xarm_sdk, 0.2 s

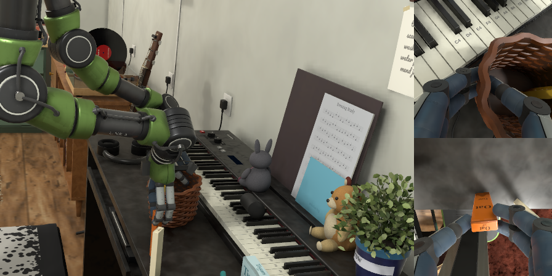R 359 -76 59, 0 -2 -100, 9 -100 2, 23, tips 0 -20 145, 12 20 146, -12 20 146. L 510 181 38, 39 -52 -76, -70 -71 12, 0, tips 0 10 145, 12 -5 147, -12 -6 147. Camera 36 -1193 603, 34 90 -29, 94 -33 10
right.set_servo_cartesian([359.0, -75.7, 58.7, 178.8, 0.1, 5.4])
right.set_gripper_position(158)
right.move_thumb(0.0, -20.2, 145.0)
right.move_index(11.5, 20.2, 146.3)
right.move_middle(-11.5, 20.4, 146.5)
left.set_servo_cartesian([510.5, 180.8, 38.0, 171.0, -39.4, -38.9])
left.set_gripper_position(0)
left.move_thumb(0.0, 9.5, 145.0)
left.move_index(11.5, -5.1, 146.7)
left.move_middle(-11.5, -6.2, 146.6)

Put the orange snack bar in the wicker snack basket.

right.set_servo_cartesian([360.8, -72.0, 74.8, 178.8, 0.1, 6.4])
right.set_gripper_position(60)
right.move_thumb(0.0, -11.6, 142.4)
right.move_index(11.5, 14.1, 144.7)
right.move_middle(-11.5, 12.6, 144.6)
left.set_servo_cartesian([510.6, 180.7, 38.1, 170.9, -39.4, -38.9])
left.move_thumb(0.0, 2.7, 141.9)
left.move_index(11.5, -0.8, 145.1)
left.move_middle(-11.5, 1.2, 143.4)
